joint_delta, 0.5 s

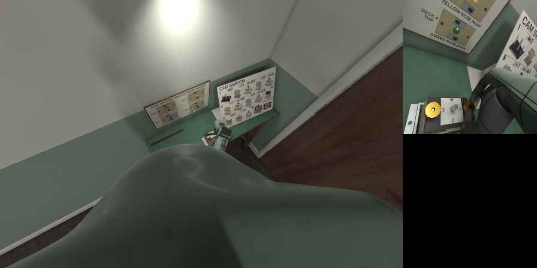R joints 33 0 95 12 -57 -19, 523 -230 73, 3 -1 -100, 95 -31 3, 8, tips 21 37 128, 24 74 131, 8 54 76, -13 51 68. Torso joints 805. Camera 91 -14 965, 44 -10 -89, -22 -98 0

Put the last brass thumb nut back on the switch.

R500499501501501499501t487500500i512500500m500500505r500499504
